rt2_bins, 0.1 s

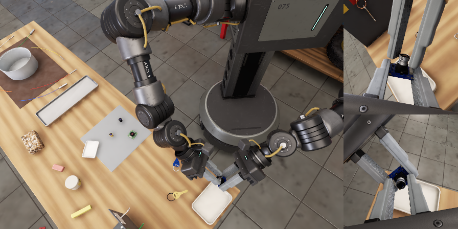R 608 -319 139, 44 63 -64, 90 -34 29, 20. L 621 -300 121, 38 -78 -50, -81 -2 -59, 31. Camera 759 -419 819, -49 -4 -87, 4 100 -6

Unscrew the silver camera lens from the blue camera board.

0 128 128 128 146 157 103 208 128 128 128 128 128 128 205
